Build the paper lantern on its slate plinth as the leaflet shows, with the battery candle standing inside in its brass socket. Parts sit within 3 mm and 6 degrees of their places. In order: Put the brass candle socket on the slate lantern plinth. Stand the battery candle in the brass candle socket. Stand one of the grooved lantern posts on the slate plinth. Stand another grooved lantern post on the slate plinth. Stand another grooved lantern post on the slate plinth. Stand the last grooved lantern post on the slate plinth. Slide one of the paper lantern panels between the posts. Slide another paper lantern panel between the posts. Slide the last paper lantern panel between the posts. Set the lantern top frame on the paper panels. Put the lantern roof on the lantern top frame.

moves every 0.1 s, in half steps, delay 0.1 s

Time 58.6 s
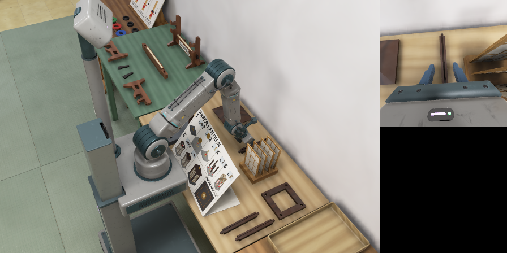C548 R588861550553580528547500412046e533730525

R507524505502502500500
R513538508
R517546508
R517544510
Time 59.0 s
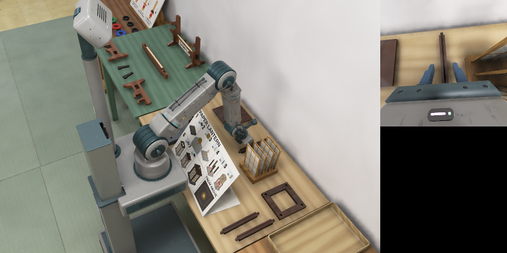C548 R589865551553580528546500411046e535734525

R515540508
R513534506
R510524503
R506514503
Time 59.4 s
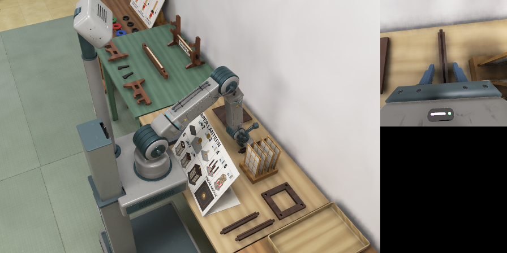C548 R592873552553580528546500411046e538742527

hold
hold
R500502500500500500460
R500502500500500500460
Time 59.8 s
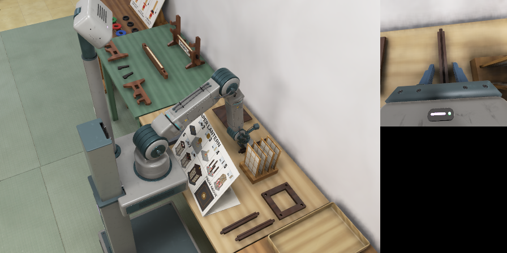C548 R593874553553580528546500411046e539743528

R500502500500500500469
hold
hold
R500490500
R500476500
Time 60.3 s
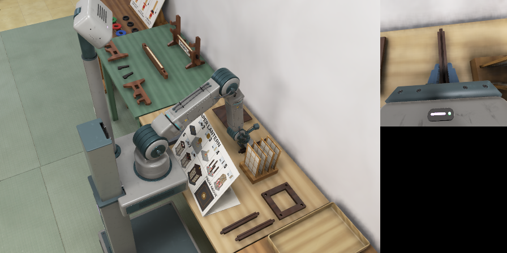C548 R593874553553580528546500411019e539743528

R500466500
R500466500
R500476500
hold
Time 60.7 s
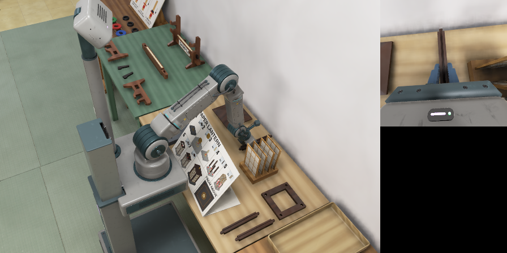C548 R593867553553580528546500411019e537738526

hold
hold
R492488515497500506500
R483470532492500513500
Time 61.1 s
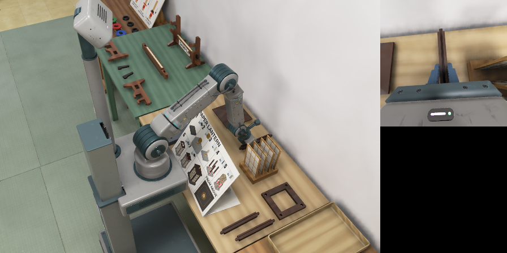C548 R593867553553580528546500411019e536737526

R474452553489500519500
R469442564486500524500
R462436569484500526500
R455436572484500528500
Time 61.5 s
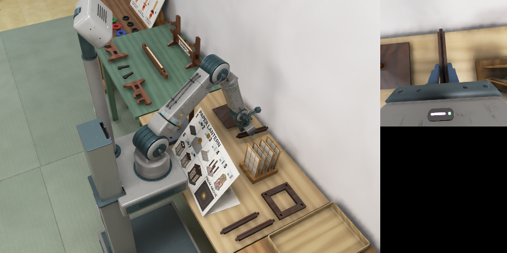C548 R587856564541589521546500411019e528729530

R448438571484500528500
R442442569484500528500
R434446567484498528500
R426452566484498528500
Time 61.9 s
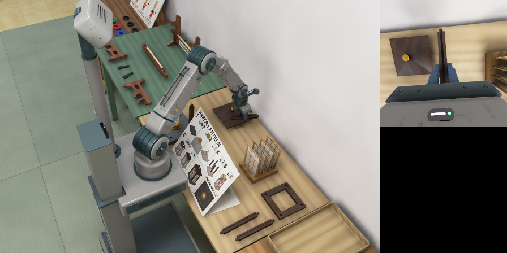C548 R576843579522597511546499411019e515723537

R419458561484500528500
R411464556486500528500
R404472551486500528500
R399478546484498528500
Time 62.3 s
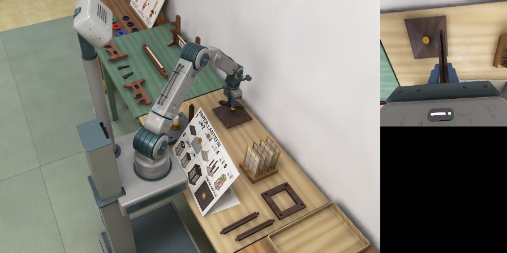C548 R559834591503600500547499412019e508722542

R393486541484498528500
R390492535486500528500
R389496527486500528500
R386500522486500528500
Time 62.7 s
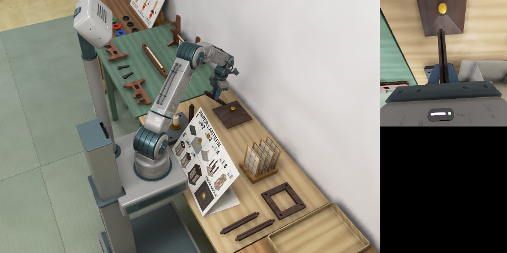C548 R536831600483598489547499412019e504724546

R385504514484500528500
R384506506484500530500
R385506496486498528500
R385510488486498528500
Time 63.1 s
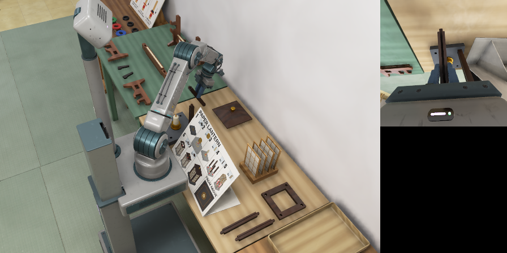C548 R513832602464591479548498412019e500728551

R386512480486500528500e482508514
R389514472486500528500
R392514465486500528500
R395516459486500528500
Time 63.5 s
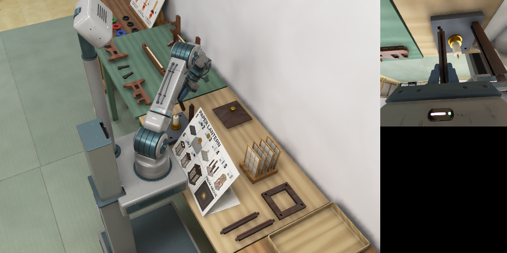C548 R489834598447580470549499413019e497729553

R401518454486500528500
R410516453486500526500
R431514460489500521500
R452510471492500515500
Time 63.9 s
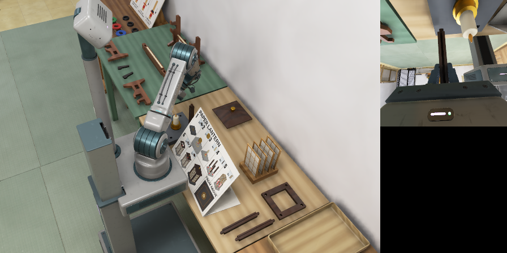C548 R469837588434565463549500413019e496732555

R476506484
hold
hold
hold
hold
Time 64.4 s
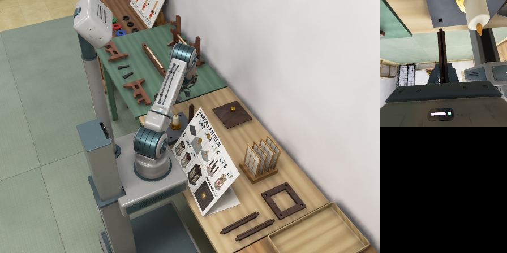C548 R464838586431561461549500413019e496733556

hold
R504504501
R506508501
R508510501
R508510501
R508510501
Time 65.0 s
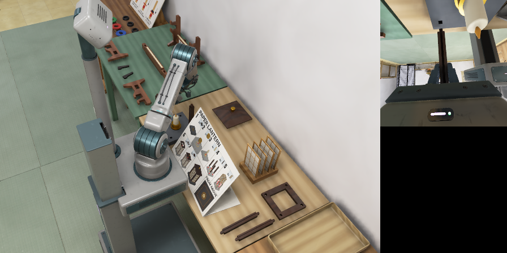C548 R465839586431561461549500413019e497734556

R508510501
R508510501
R508510501
R506510501
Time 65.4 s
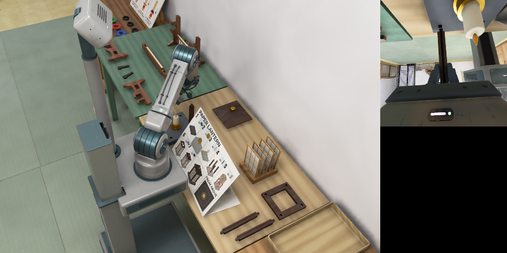C548 R467841586431561461549500413019e498735557

R504512501
R502512500
R500516500500500500500
R500502500
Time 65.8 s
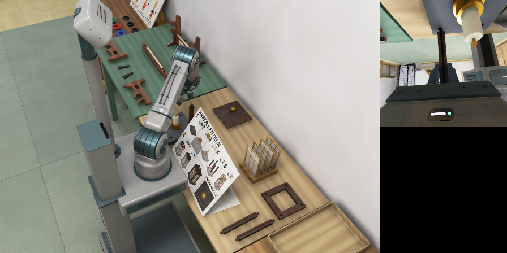C548 R468842586430560461549500413019e498737557

hold
hold
hold
hold
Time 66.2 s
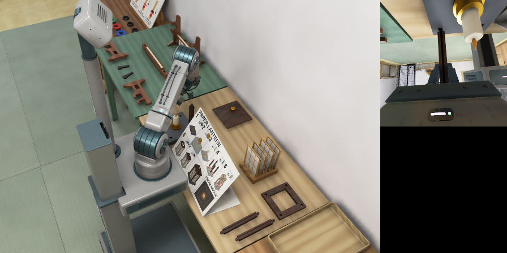C548 R468842586431561461549500413019e498737557

hold
R500494498
R498484498
R492482497
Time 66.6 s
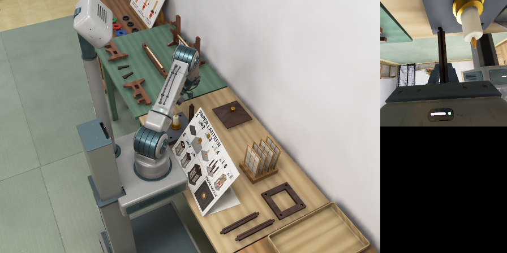C548 R468841586431561461549500413019e498736557

R484488496
R480494495
R480498495
R486502496
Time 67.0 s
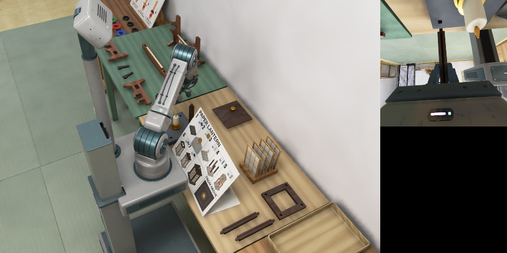C548 R465838585431560461549500413019e497733556

R494502499
hold
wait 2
R504504501
R508506503
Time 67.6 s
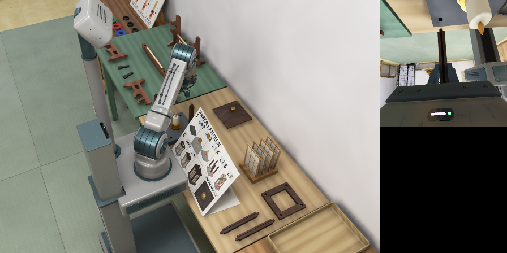C548 R464838585431560461549500413019e496733556

R510508503
R510508503
R510508503
R510506503
